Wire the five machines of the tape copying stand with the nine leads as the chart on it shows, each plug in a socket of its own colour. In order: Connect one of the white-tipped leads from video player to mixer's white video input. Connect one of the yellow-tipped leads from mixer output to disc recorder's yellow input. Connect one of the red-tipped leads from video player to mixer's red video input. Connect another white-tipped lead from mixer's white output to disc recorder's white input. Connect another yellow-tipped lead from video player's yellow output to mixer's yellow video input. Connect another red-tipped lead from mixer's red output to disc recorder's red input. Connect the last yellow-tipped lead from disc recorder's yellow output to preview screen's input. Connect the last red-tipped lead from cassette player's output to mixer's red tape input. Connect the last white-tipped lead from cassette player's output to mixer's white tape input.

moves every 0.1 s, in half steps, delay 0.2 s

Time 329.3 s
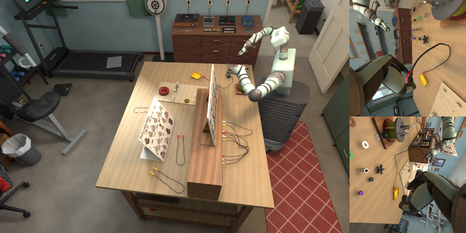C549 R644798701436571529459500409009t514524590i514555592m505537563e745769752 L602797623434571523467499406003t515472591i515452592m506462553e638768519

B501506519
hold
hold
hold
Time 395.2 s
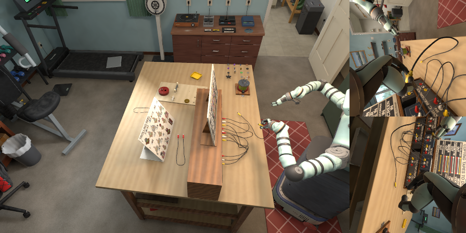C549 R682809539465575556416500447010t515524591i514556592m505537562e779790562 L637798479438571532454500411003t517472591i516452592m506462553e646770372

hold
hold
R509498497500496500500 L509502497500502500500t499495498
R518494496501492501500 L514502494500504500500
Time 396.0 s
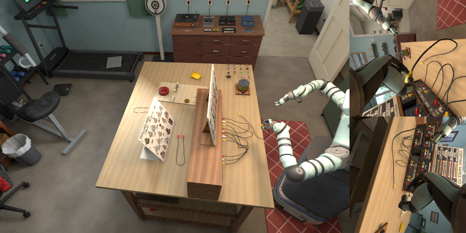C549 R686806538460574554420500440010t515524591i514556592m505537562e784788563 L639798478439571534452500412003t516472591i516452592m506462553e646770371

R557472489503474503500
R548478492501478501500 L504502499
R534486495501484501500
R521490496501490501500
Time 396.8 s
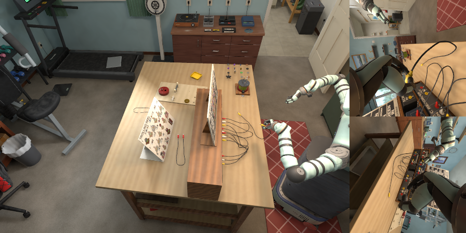C549 R702797535445571544438500422010t515524591i514556592m505537562e805778562 L641798477439571535450500413003t515472591i516452592m506462553e647770370

hold
B506500501
L501502499 B517501504
B528501507
B538502509
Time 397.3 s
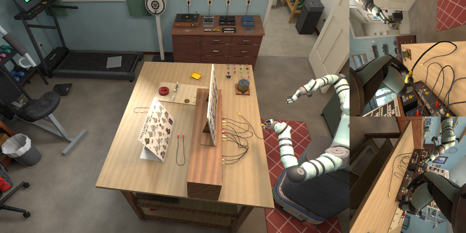C549 R701797535444571544438500421010t515524591i514556592m505536562e805778563 L640797478439571535450500413003t515472591i516452592m506462553e646770371

B546502510
B552502512
B555503513
B557503513
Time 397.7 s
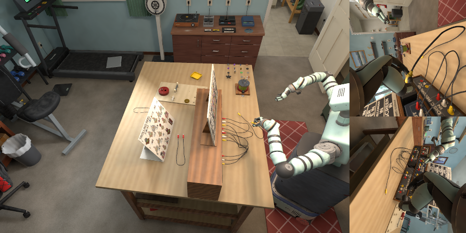C549 R682798545444571542440500420010t515524591i514556592m505537562e788778573 L622798485438572533453500412003t515472591i516452592m506462553e634770377

B556503513
B552503512
B545503510
B536502508
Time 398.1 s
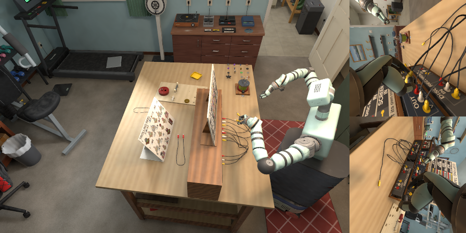C549 R654798554443572540444501417010t515524591i514556592m505537562e763777588 L597800493438572531457501410003t515472591i516452592m506462553e616769386

B526501506
B515501504
hold
hold
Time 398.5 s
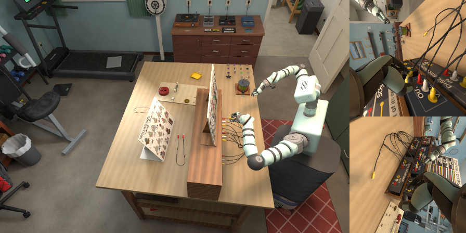C549 R642797560441571538446500416010t515524591i514556592m505537562e749775597 L587798497436571529459500409003t515472591i516452592m506462553e604768391

hold
hold
hold
R503504506
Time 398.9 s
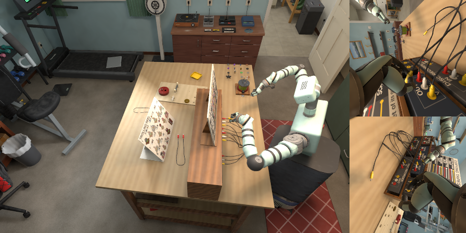C549 R642797560441571538446500416010t515524591i514556592m505537562e747775597 L586797497436571529459500409003t515472591i516452592m506462553e603768392

hold
hold
hold
hold
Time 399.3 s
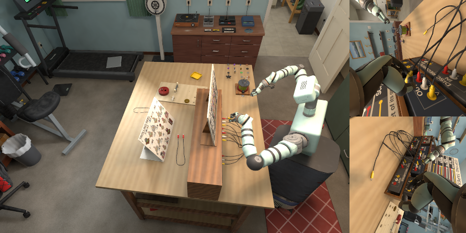C549 R641797560441571538446500416010t515524591i514556592m505537562e747776597 L586798497436571529459500409003t515472591i516452592m506462553e603769392

R506502503500500500500
R504506501 L504502501
R500510500500504500500
R494518497499510499500
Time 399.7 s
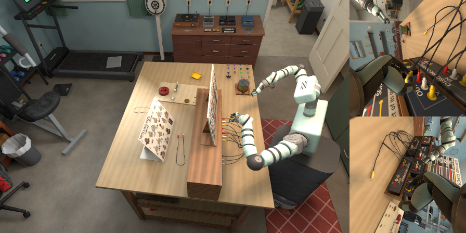C549 R642797560441571538446501416010t515524591i514556592m505537562e746775597 L586798497436571529459500409003t515472591i516452592m506462553e603769392

R487530493497518497500
R479542490496524496500
R473550487494530494500
R472554486493532496500
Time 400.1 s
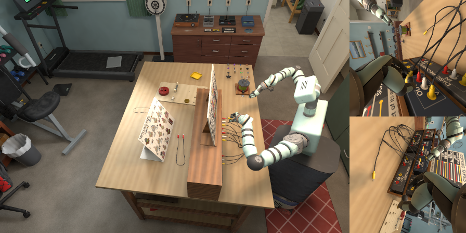C549 R639803559447573543438501422010t515524591i514556592m505537562e741779598 L586798497436571529459500409003t515472591i516452592m506462553e603769392

R470554484493532496500
R470556484493534496500
R470558484493534496500
R472558483494532497500
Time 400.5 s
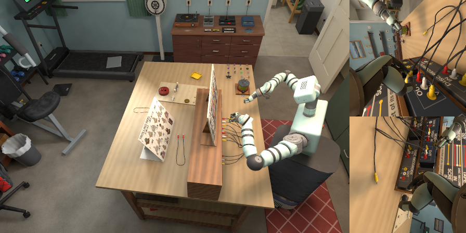C549 R631814555462577550421500439010t515524591i514556592m505537562e726789597 L586798497436571529459500409003t515472591i516452592m506462553e603769392

R475558486494528497500
R480560488494524497500
R487562493496516499500
R493560496499510499500
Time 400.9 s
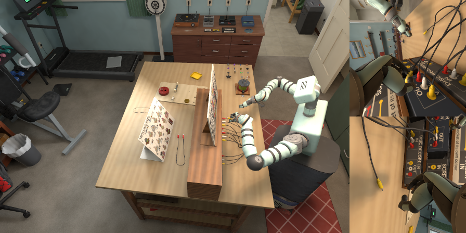C549 R625827552476581554409500459010t515524591i514556592m505537562e712799592 L586798497436571529459500409003t515472591i516452592m506462553e603769392

R501554499
R504544499
R504530501
R504520501499500501500
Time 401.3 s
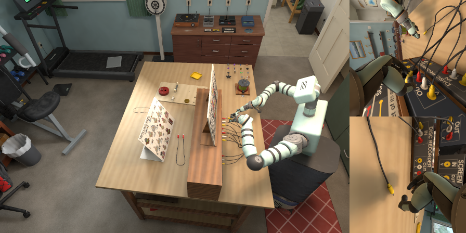C549 R623839551480582554406501465010t515524591i514556592m505537562e709808588 L586798497436571529459500409003t515472591i516452592m506462553e603769392

hold
hold
R503500500
hold
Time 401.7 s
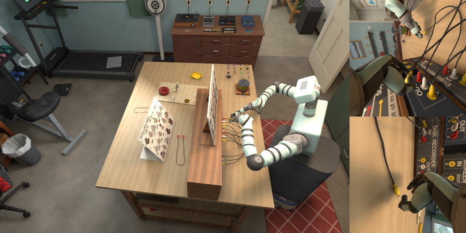C549 R623843551480582554406500465010t515524591i514556592m505537562e711810587 L586798497436571529459500409003t515472591i516452592m506462553e603769392

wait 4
R504500501
hold
R504502501
hold
hold
R503506500
R501512501500498500500
R499520501500496500500
R499528501500494500500
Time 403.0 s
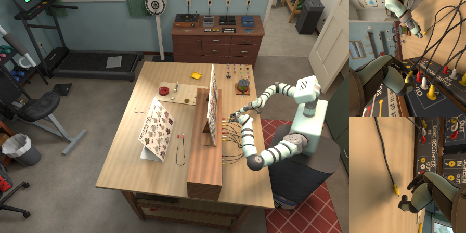C549 R623843551480582554406500465010t515524591i514556592m505537562e711811587 L586798497436571529459500409003t515472591i516452592m506462553e603769392

R501532501
R503528500
R503520500
R504514501
